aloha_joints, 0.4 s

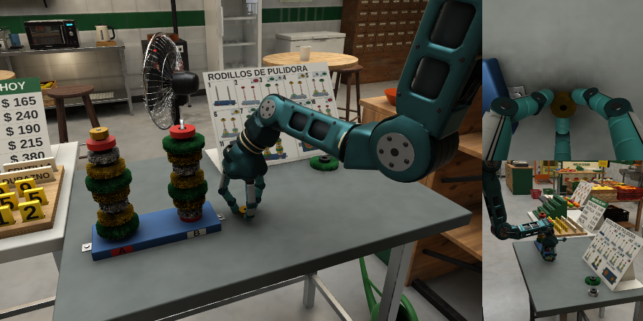R joints 12 2 91 26 -62 138, 450 -38 20, 0 0 -100, -91 -41 0, 27, tips 0 -21 154, 19 11 155, -19 11 155. Torso joints 834. Base. Camera 29 472 452, 58 -69 -42, -77 -64 -2
[0.217, 0.042, 1.593, 0.451, -1.086, 2.404, 0.18, 0.000, -0.021, 0.154, 0.019, 0.011, 0.155, -0.019, 0.011, 0.155, 0.834, 0.000, 0.000, 0.000]

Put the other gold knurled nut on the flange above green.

[0.238, 0.099, 1.755, 0.476, -1.336, 2.394, 0.07, 0.000, -0.006, 0.145, -0.003, -0.001, 0.140, 0.001, -0.001, 0.141, 0.834, 0.000, 0.000, 0.000]
